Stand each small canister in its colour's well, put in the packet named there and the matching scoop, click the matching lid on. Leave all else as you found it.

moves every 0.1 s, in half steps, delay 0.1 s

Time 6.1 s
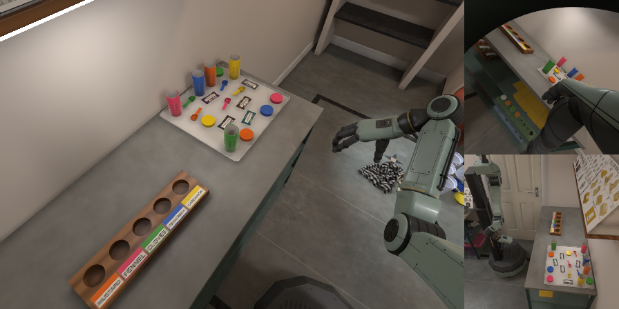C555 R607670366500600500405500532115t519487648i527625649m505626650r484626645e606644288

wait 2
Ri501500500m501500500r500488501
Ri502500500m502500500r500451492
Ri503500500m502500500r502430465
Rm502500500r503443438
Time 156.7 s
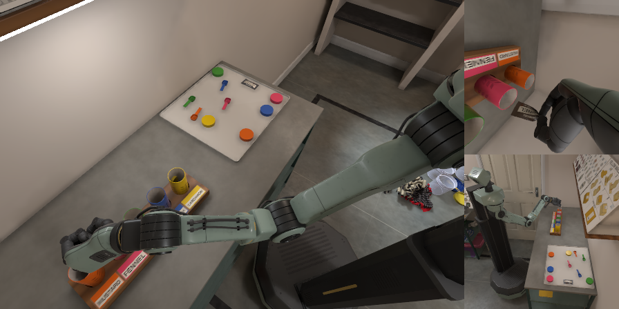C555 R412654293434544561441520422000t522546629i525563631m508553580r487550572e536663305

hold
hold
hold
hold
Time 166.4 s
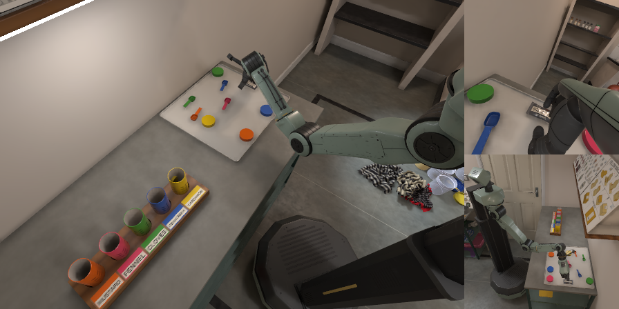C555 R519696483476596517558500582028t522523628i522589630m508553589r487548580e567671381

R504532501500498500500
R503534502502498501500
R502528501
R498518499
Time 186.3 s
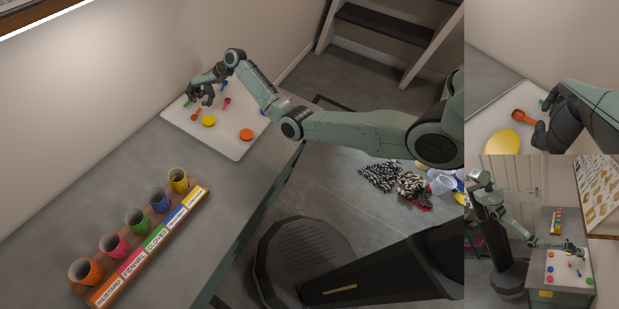C555 R467697445489596473409501540011t522535629i523578630m508553590r487548580e557659388

R500544500502500501500
R503534500
R503518500
R500506500
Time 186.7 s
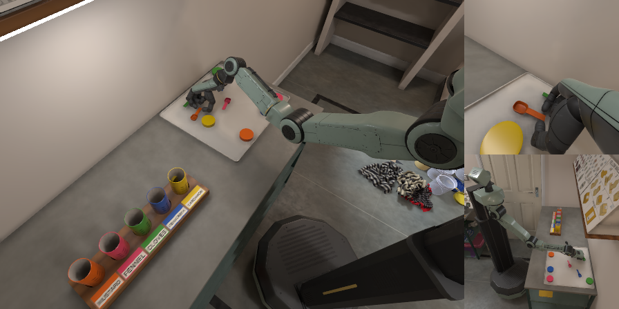C555 R467706445488596473408500540011t522535629i523578630m508553590r487548580e558661387

hold
hold
Rt500503500i500497500
Rt500504500i500495500
hold
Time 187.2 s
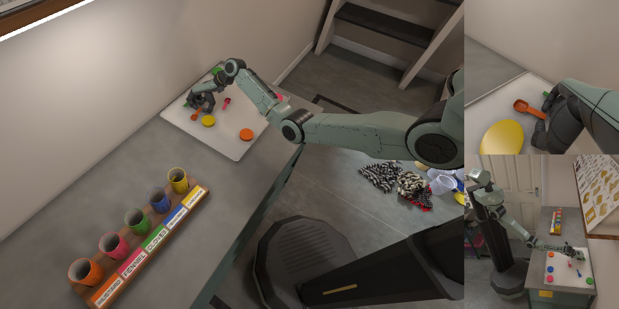C555 R467707445488596473408500540011t522535629i523578630m508553590r487548580e558661387

Rt500502500i501495500
Ri501495500
Rt500501500i501495500
Rt499502500i500495500
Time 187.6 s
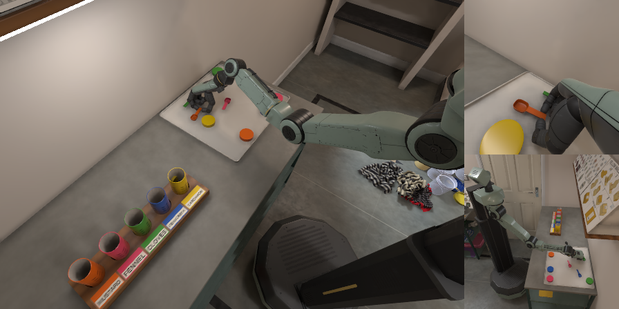C555 R467707445488596473408500540004t523539629i524572631m508553590r487548580e558661387

Rt500500499i500499499m500500499r500500499
Rt500501498i500499498m500500496r500500497
Rr500500496
R500490500t500504499i500497499m500500496r500500496
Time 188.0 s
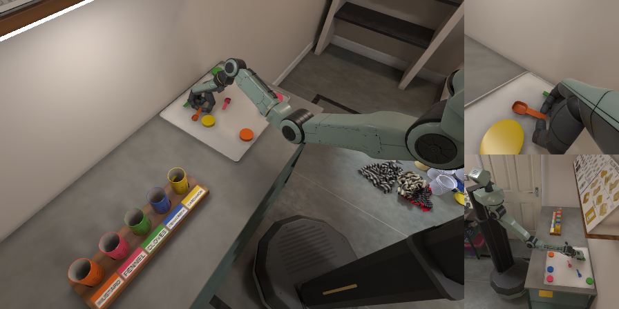C555 R467707445488596473409500540003t522539628i524569630m508553588r487548579e558661387

R498470499500498500500t500503500i500497500m500500496r500500496
R495444489506494499500i500498500m500500496r500501497
R489424470511488495500t501502500
R478418445517482493500
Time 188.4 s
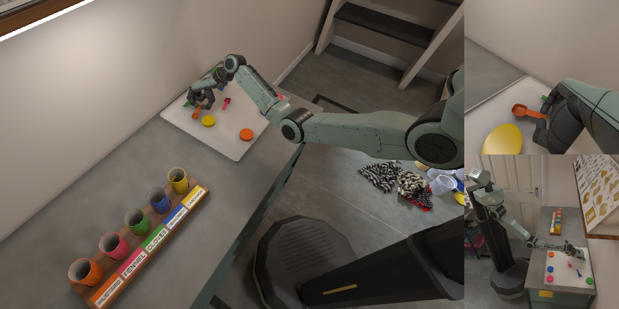C555 R466700444489596475408499539002t522540628i524569631m508553583r487549574e557661387

R469422421523478492500
R461434400526476492500
R458442391526474492500
R457450385527474493500i500497499
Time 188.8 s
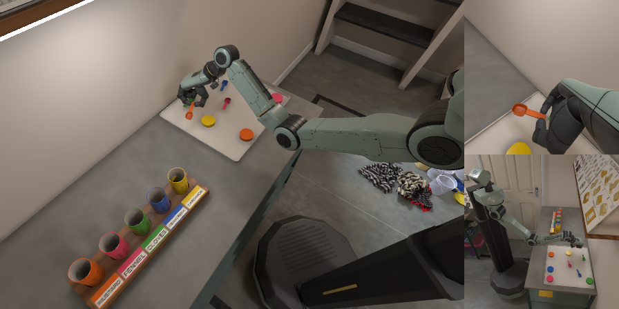C555 R460683429496599491403499524002t522540629i524569631m508553582r487549573e551662379

R457456382529474494500t500503499m500500499r500501499
R458462381528474496500
R458464381527474497500m500500499r500501499
R457468382527474500500i501496498r500500499
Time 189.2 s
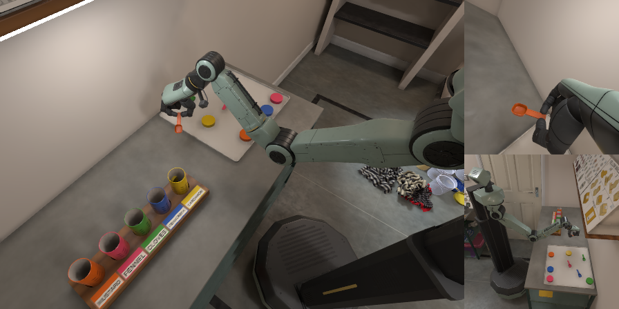C555 R451673404500599513400499504002t522540629i524569631m508553581r487550572e543664365

R458470384526474502500
R460472382528474503500i501497498
R461472380528474503500
R460474382526474504500i500498499m500500501r500500501
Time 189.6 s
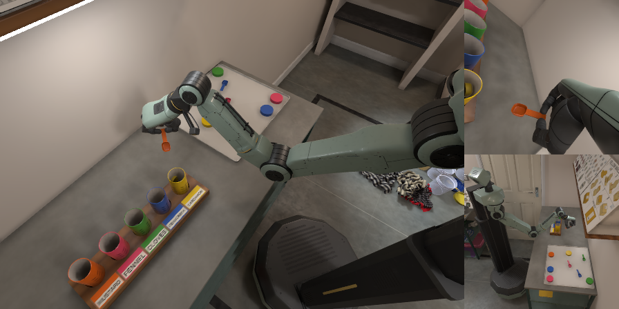C555 R441666379494594533401499485002t522540629i525569631m508553581r487550571e537665349

R460476382526474509500t501502499
R460478382526474509500
R461480383527474510500
R461480383526474512500
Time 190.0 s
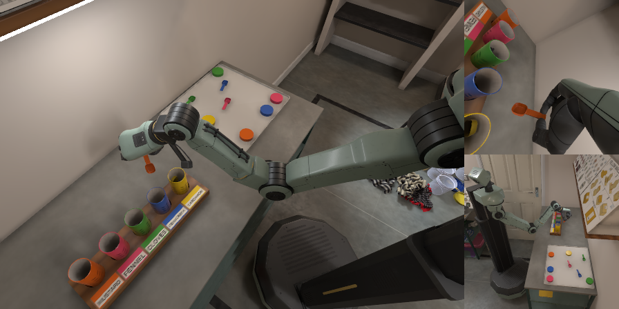C555 R432660353482585550406500465002t523540629i524569631m508553582r487550572e534665333

R461482383525474513500
R461482383524474515500
R463486384523474516500
R463490384522474518500
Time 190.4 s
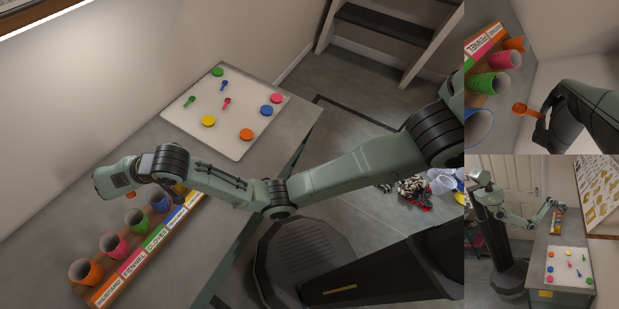C555 R422655327464571560415501448002t523540628i524569631m508553582r487550572e533664319

R461494383522474518500t500503499i501497498
R460498385520474520500
R462504386519474521500m500500499r500500499
R462508391519474521500i500497499
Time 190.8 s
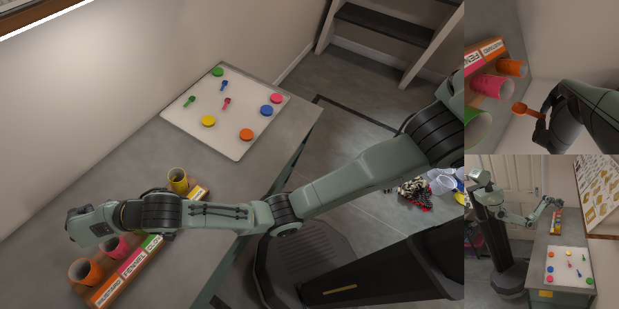C555 R412653301444555562426501432002t522540628i525569630m508553582r487550572e535664307

R465510401516476519500
R473508421511482515500
R483506448505488511500
R490504476
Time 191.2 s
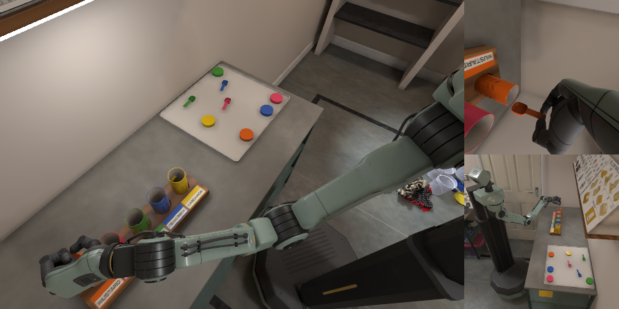C555 R404654279428538558438501422002t522540628i524569631m508553581r487550571e536662300

R495502494499498502500
hold
Rm500500501r500500501
hold
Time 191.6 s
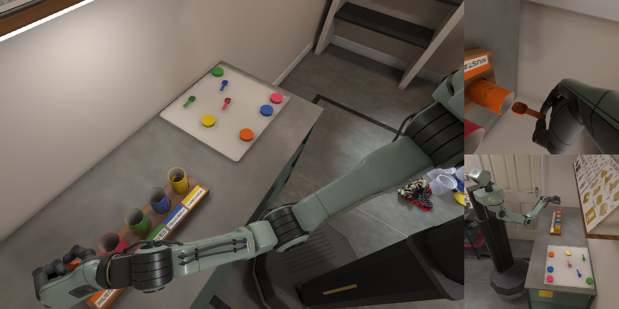C555 R403655276426537556440500420002t522540628i524569631m508553581r487550571e536661298

hold
hold
R502498501
hold
R502500501
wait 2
R498506499
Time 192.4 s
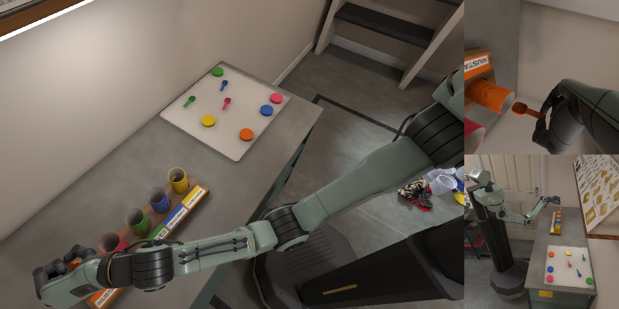C555 R403655276426537556440500420002t522540628i524569631m508553581r487550572e536662299

R495514496502500501500
R495524496
R498534496
R500542497
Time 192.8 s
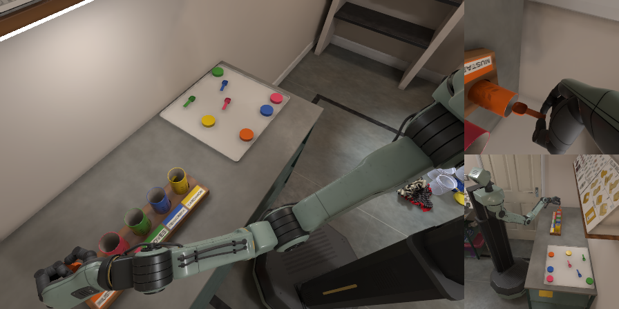C555 R402659276425536556440500420002t522540628i524569631m508553581r487550572e536662299

R500544500
R500544500
R500542503
R500532503
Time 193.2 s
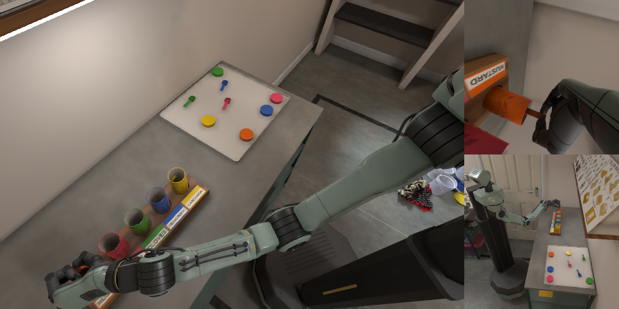C555 R402669275425536556440500420002t522540628i524569631m508553581r487550572e538664299

R500520500
R500508500
hold
hold
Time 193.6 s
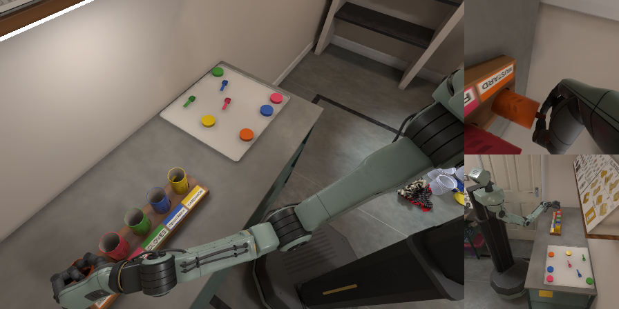C555 R402672276425536556440500420002t522540628i524569631m508553581r487550572e539665300

Rt500502499i500498499
Rt500501500i500499500
Rt500499500i500501500
hold
Rt500499500
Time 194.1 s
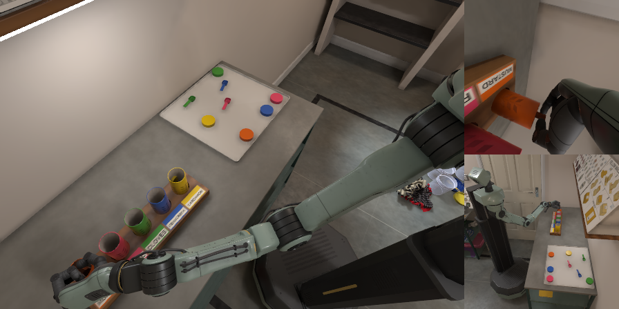C555 R402672276425536556440500420003t522539629i524570631m508553582r487550572e539665300

Rt500499500i500501500
Rt500497500i499503500
Rt500493501i499509500m500500502r500499502
Rt500495500m500500505r500499505
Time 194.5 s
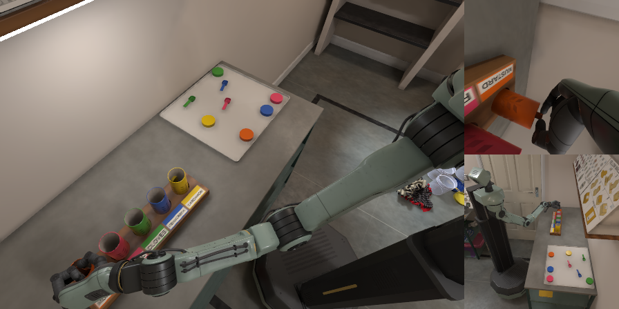C555 R402672276425536556440500420007t522536629i524572631m508553582r487550572e539665300

Rt500498500m500500506r500499505
Rm500500505r500499504
Rt500501500r500499503
Rr500500502
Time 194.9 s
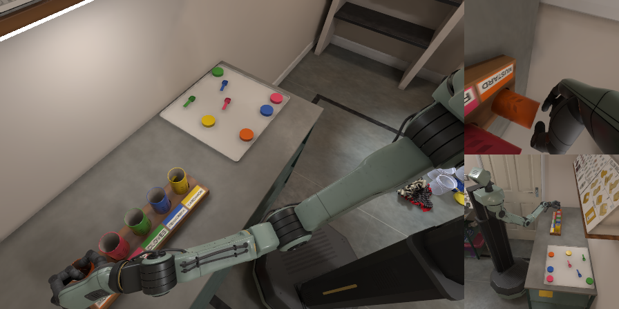C555 R402672276425536556440500420014t522533629i523579631m508552588r487548578e539665300

hold
hold
R503488502t500497500i499503500m500500501
R506474509500502497500t500494500i499506500
R517462535495506494500
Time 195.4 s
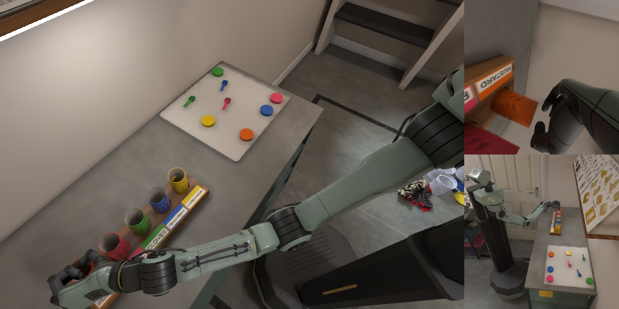C555 R402671276425536556440500420014t522533629i523580631m508552589r487549580e539665300

R530458561491512491500
R543464588488516486500
R550472605484520481500
R552482612482522480500
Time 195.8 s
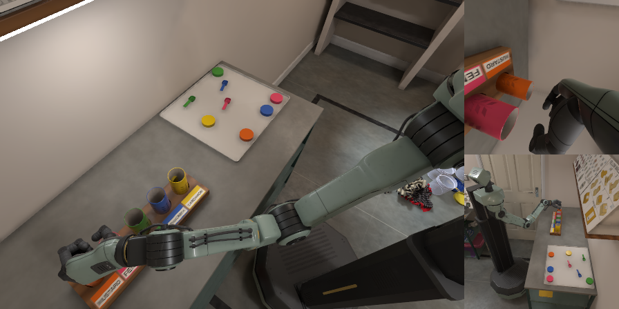C555 R410663291434546559433500426022t522528629i522585631m508552590r487549580e540668304

R552488612482524480500
R554494613481524482500
R554498613480524483500
R554502613480524483500
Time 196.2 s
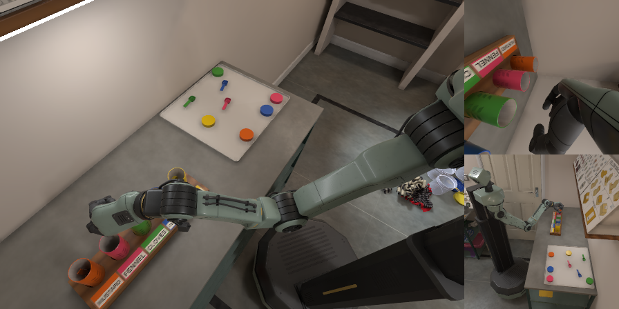C555 R422661316451563561422499438022t522528629i522585631m508552590r487549580e541671314

R553504615480524483500
R554506616477524484500
R554508616476522485500
R554510616478522486500
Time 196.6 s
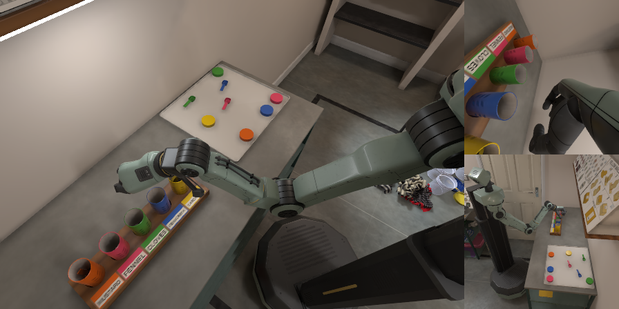C555 R435663340469577555413499451022t522528629i522585631m508552590r487549580e542673325

R554512616478524486500
R554512616477524488500
R554512616475522490500
R556514614477522491500
